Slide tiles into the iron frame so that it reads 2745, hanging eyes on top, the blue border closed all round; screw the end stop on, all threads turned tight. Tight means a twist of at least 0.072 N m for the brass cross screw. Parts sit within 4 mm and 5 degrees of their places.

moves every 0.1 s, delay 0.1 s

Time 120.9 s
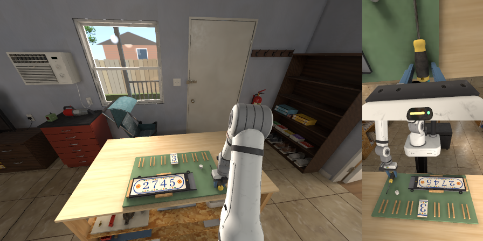C529 R556684372500600500599500511045e545544330

hold
hold
R500497500
R500492500
R500482500500500500515
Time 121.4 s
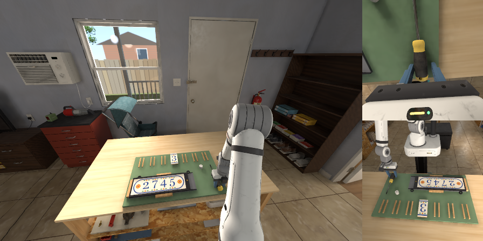C529 R556684372500600500599500511045e545544330

R500472499
R500460500
R500451500
R500449500
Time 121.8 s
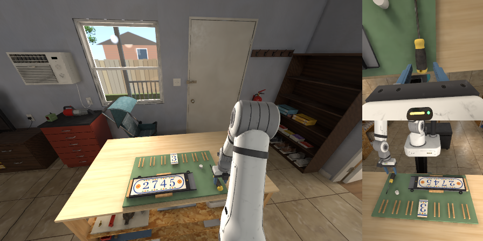C529 R556674372500600500599500511059e542538322

R500453500
R500463500
R500475500
R500487500
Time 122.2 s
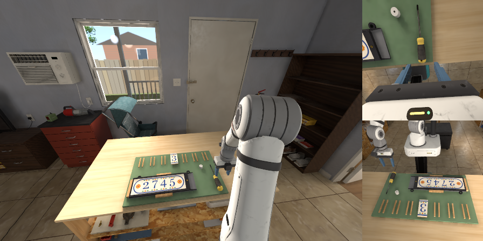C529 R556654372500600500599500511060e538530307

R500495500
hold
hold
hold
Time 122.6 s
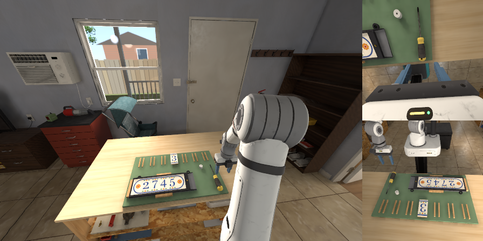C529 R556652372500600500599500511060e538530306

hold
hold
hold
hold
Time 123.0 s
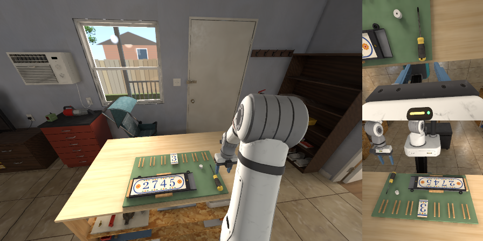C529 R556652372500600500599500511060e538530306

hold
hold
hold
hold
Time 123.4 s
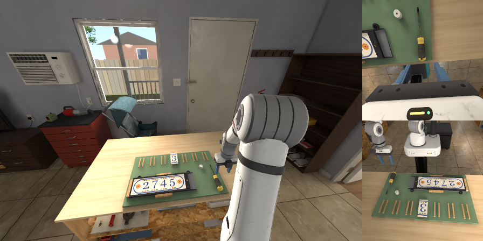C529 R556652372500600500599500511060e538530306

done
